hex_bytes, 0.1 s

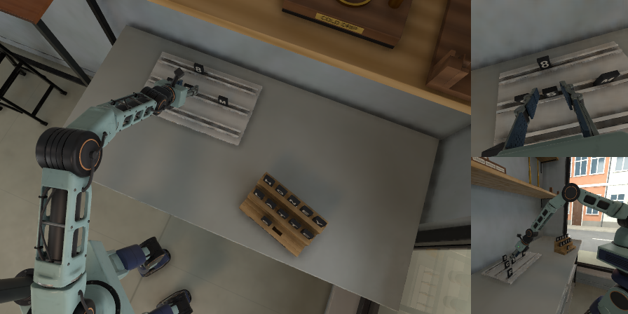R -171 1063 597, 23 76 60, 93 0 -37, 54. Base. Camera 1147, 1 96 29, 100 -1 0

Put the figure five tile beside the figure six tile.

8008008008008008009C2800800800
